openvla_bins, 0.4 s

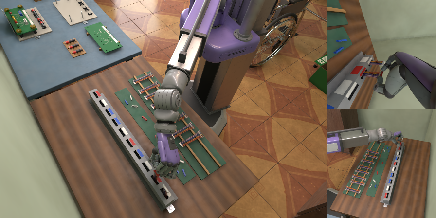R -22 199 693, -55 76 34, 60 64 -48, 3, tips 18 30 104, 18 65 105, 7 32 70, -8 29 64, -17 31 57. Base. Camera 1593, 7 -58 -81

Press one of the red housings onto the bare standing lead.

127 129 128 128 128 128 0 128 128 128 128 128 128 128 128 128 128 128 128 128 128 128 128 128 128
